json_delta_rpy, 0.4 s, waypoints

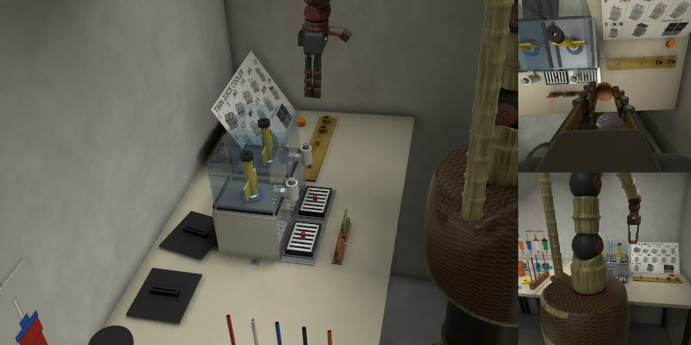R 554 165 349, 6 5 -100, 63 -77 0, 33. Base. Camera -666 1104 1164, 70 -42 -58, -57 -82 -10

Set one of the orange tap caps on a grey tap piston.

{"arm": {"position": {"x": -45.0, "y": 40.9, "z": -44.6}, "rotation": {"roll": -0.1, "pitch": 0.3, "yaw": 0.0}, "grip": 0.18}, "base": {"forward": 0.1, "left": 0.1, "turn_left": 0.0}}
